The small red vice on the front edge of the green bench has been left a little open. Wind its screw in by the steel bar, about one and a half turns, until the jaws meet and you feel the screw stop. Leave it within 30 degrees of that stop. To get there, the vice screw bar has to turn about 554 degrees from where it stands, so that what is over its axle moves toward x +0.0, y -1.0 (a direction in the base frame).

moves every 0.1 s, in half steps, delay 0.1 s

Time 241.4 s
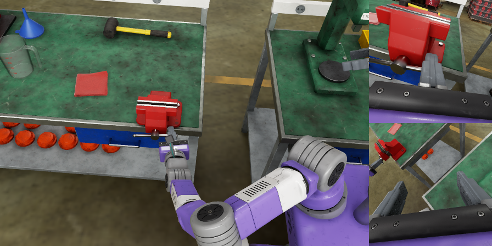C551 R635675462428558539559520578094e695603377 L493735433491522597600500509000e516675322

L487584501479496499500e487532521
L465582504480490497500e487542524
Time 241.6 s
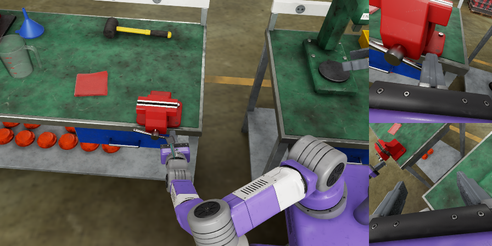C551 R635676462428558539559520578094e695603377 L493743434491529595600500509000e515679324

L443572506484484496500e490544521
L425550507490480499500
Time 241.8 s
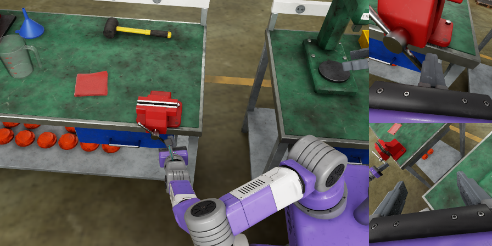C551 R635675462428558539559520578094e695603377 L489751435488535593599500513000e514683326

L417528507494478500500e490526524
L414502507500478500500e487504527
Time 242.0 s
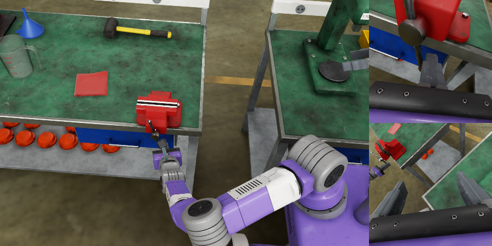C551 R635676462428558539559520578094e695603377 L479755436479537590598500522000e513686329

L411480504507480501500e486492528
L418454503513482504500e493486513
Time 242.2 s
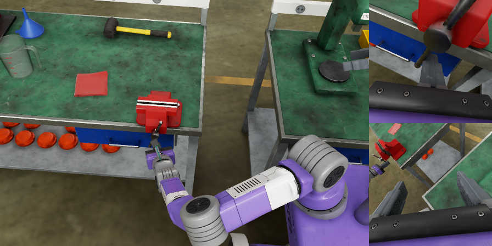C551 R635676462428558539559520578094e695603377 L471754437473535590596500529000e511686332

L436434501516484504500e500484497
L462416501518490507500
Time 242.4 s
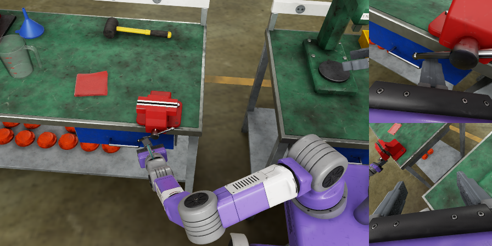C551 R635676462428558539559520578094e695603377 L466750437469532590594500533000e511684332

L483408500520496508500
L510402499521502507500
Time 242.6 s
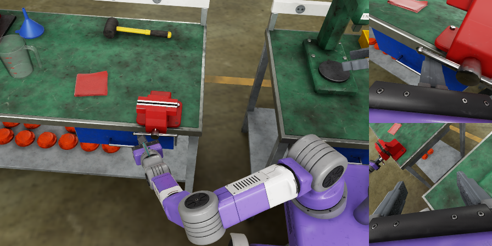C551 R635676462428558539559520578094e695603377 L462740437465524591593500536000e512683329

L537410497518508507500
L559432497514514506500
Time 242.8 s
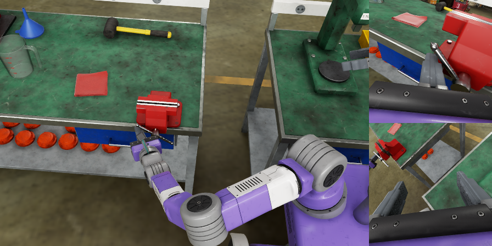C551 R635676462428558539559520578094e695603377 L466731436467518593594500533000e514679326

L572446496511518503500
L583474493506520500500
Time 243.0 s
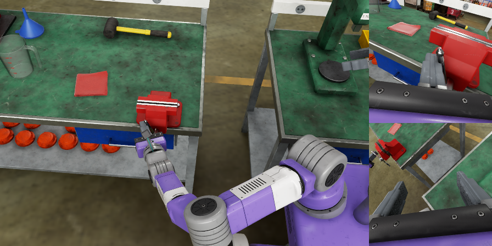C551 R635676462428558539559520578094e695603377 L473725436473513595596500527000e515675323

L586500493500522500500e506470494
L586524496493522499500
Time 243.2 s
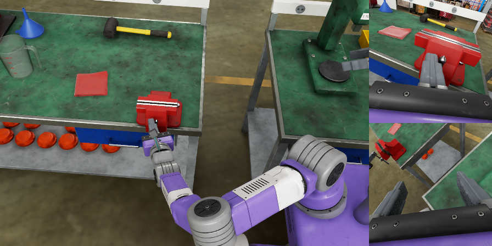C551 R635676462428558539559520578094e695603377 L481725435480513597598500520000e516672322

L576546497486520497500
L558568499483516497500
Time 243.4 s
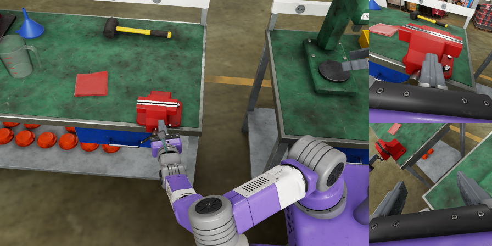C551 R635676462428558539559520578094e695603377 L489729435487517598599500513000e516671323

L537582500480510497500
L510590501477502497500
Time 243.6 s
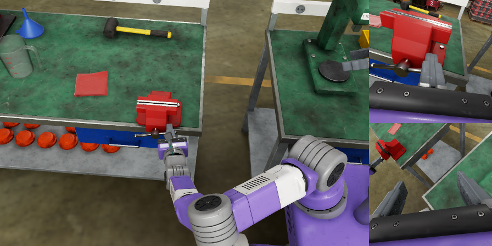C551 R635676462428558539559520578094e695603377 L493737435491524597600500509000e515673324

L487590501477496497500
L462584504480490497500
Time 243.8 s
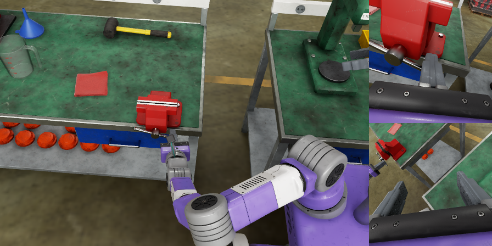C551 R635676462428558539559520578094e695603377 L492745436490531595599500510000e514677326

L441570506484484496500e487538527
L424550506489480497500e490536524
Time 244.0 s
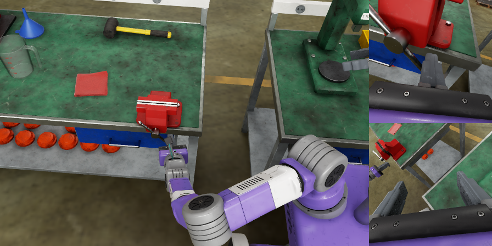C551 R635676462428558539559520578094e695603377 L489751436487535593599500513000e512682329

L414528507494478500500e494534517
L412502506501478501500e494522517
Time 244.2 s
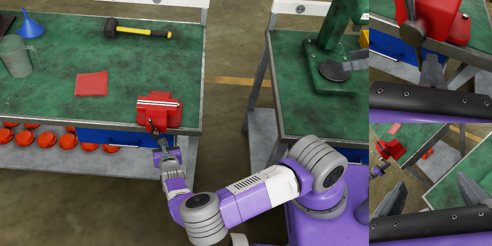C551 R635676462428558539559520578094e695603377 L479755438479537590598500522000e511685331

L411480504506478500500e492500520
L426468503507482501500e494490511
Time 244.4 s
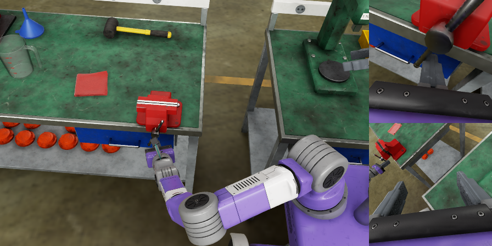C551 R635675462428558539559520578094e695603377 L471753438473535589596500529000e511685333

L448464501508488503500e496488507
L472466500508494503500e499494501
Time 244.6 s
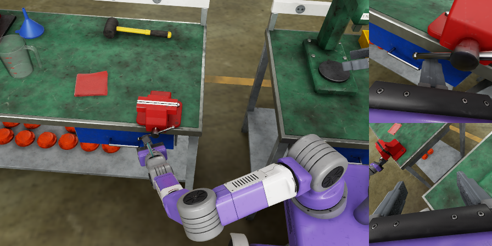C551 R635676462428558539559520578094e695603377 L466751439469533589594500533000e510684334

L480470500506496503500e501496496
L489478500506496503500e501498496
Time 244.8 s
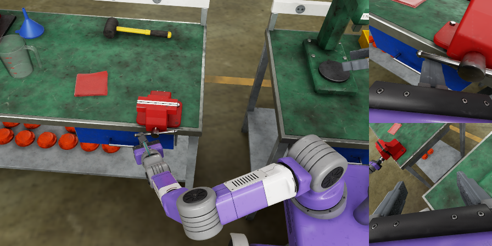C551 R635675462428558539559520578094e695603377 L463747439467530589594500535000e510684333

L493482501e501498496
hold
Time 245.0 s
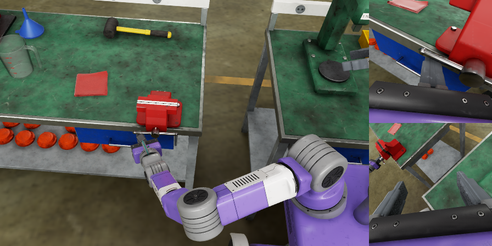C551 R635676462428558539559520578094e695603377 L462746439466529590593500535000e511683333

hold
hold
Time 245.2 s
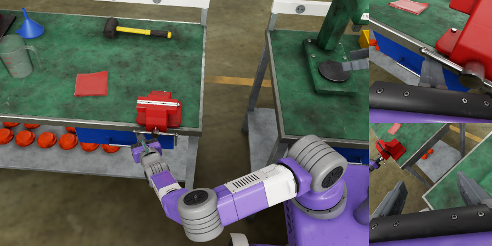C551 R635676462428558539559520578094e695603377 L462745439466529589593500535000e511684333

L506496489
L514498472499500499500
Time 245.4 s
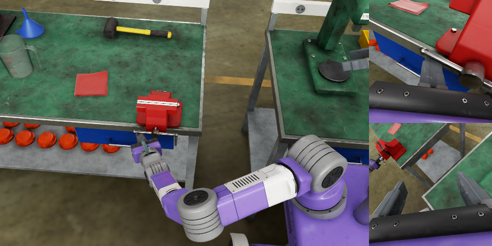C551 R635676462428558539559520578094e695603377 L462745438466529589593501536000e511684332

L527488442
L532478417499502499540
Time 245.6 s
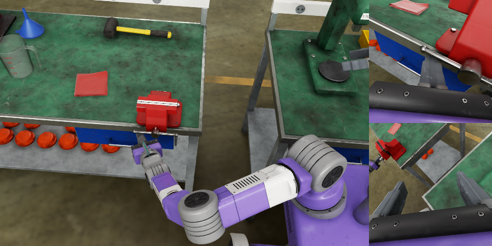C551 R635676462428558539559520578094e695603377 L465744432466530589593500536000e513681328

L537466404500502500540
L538460402500500500540e541420448
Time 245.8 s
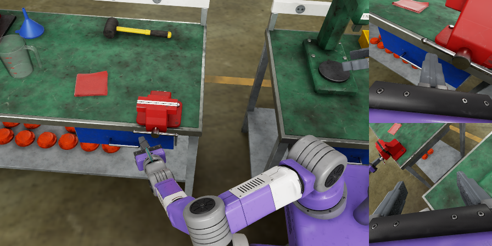C551 R635676462428558539559520578094e695603377 L468742425466530589594500535000e517674321

L535458408500500500540e542418458
L530460422501502499540e541430465
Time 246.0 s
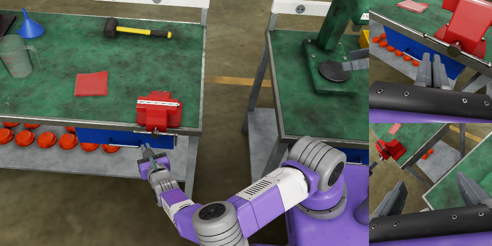C551 R635676462428558539559520578094e695603377 L473736412466530589593501536028e522665316

L518476453501502499540e525460480
L507492484500502500540
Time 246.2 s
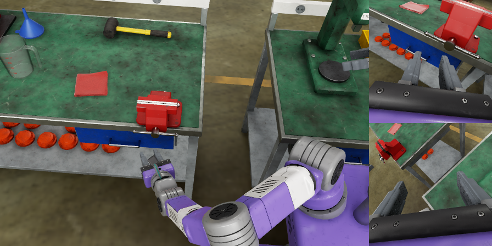C551 R635675462428558539559520578094e695603377 L475733406466530589594500535057e525660313

L500502500500500500537
hold
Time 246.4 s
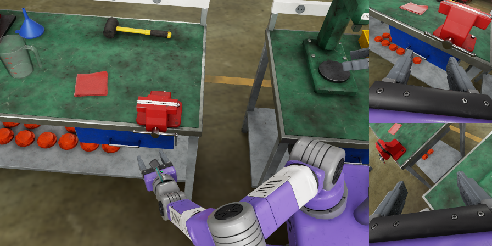C551 R635676462428558539559520578094e695603377 L475733406467530589594500535078e525660313

L500500500
hold
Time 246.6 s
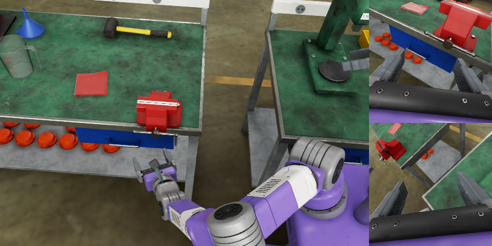C551 R635676462428558539559520578094e695603377 L475733406466530589594500535094e525660313

hold
hold
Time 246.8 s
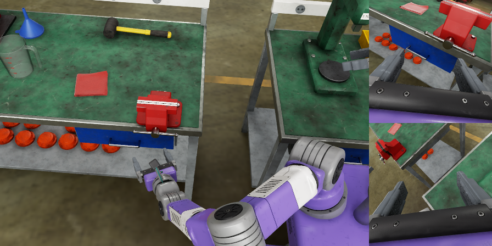C551 R635676462428558539559520578094e695603377 L475733406466530589594500535094e525660313

hold
hold
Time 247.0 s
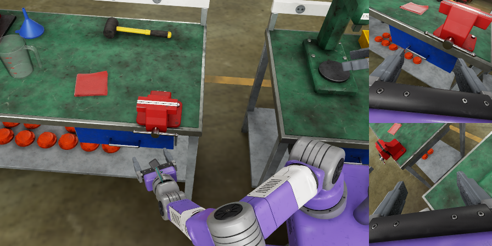C551 R635676462428558539559520578094e695603377 L475733406466530589594500535094e525660313

hold
hold
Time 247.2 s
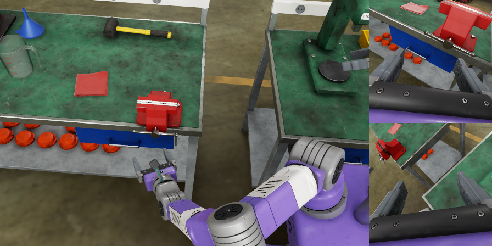C551 R635676462428558539559520578094e695603377 L475733406466530589594500535094e525660313

hold
hold
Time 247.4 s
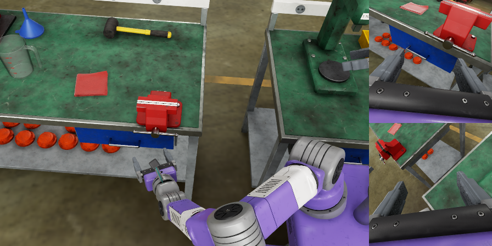C551 R635676462428558539559520578094e695603377 L475733406466530589594500535094e525660313

done
